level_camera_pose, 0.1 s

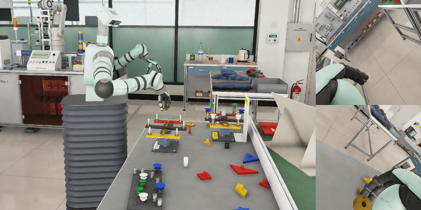R 40 438 1784, 1 100 1, 63 -2 78, 22, tips 13 20 104, 21 54 105, 5 55 105. L -30 343 2516, 0 100 0, -100 0 3, 81, tips 13 10 103, 18 -89 104, 3 -90 105. Base. Camera 1382, 0 23 97, 100 -1 0
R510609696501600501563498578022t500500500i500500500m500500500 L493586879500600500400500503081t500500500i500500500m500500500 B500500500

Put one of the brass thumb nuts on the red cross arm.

R513607683501600501573499568007t501516495i498491498m500492497
